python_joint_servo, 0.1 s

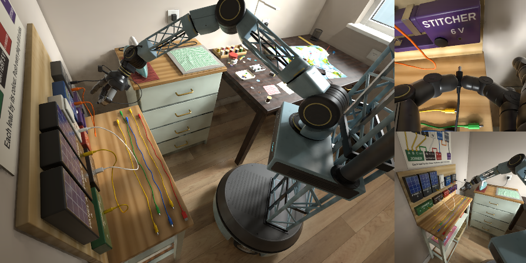R joints 22 65 39 72 -158 -29 -159, 991 179 860, 38 66 -65, 73 -65 -23, 4, tips 0 -16 158, 30 93 177, 0 11 161, -30 93 177. Torso joints 447. Base. Camera 335 702 1519, 18 -64 -75, -92 -37 10
arm.servo_j([0.376, 1.143, 0.689, 1.264, -2.762, -0.503, -2.777])
arm.gripper.move(0.004)
arm.move_thumb(0.000, -0.016, 0.158)
arm.move_index(0.030, 0.093, 0.177)
arm.move_middle(0.000, 0.011, 0.161)
arm.move_ring(-0.030, 0.093, 0.177)
torso.move(0.447)
base.move(0.000, 0.000, 0.000)

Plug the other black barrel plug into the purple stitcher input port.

arm.servo_j([0.340, 1.162, 0.660, 1.194, -2.717, -0.577, -2.816])
arm.gripper.move(0.000)
arm.move_thumb(0.000, -0.009, 0.154)
arm.move_middle(0.000, 0.000, 0.154)
arm.move_ring(-0.030, 0.094, 0.177)
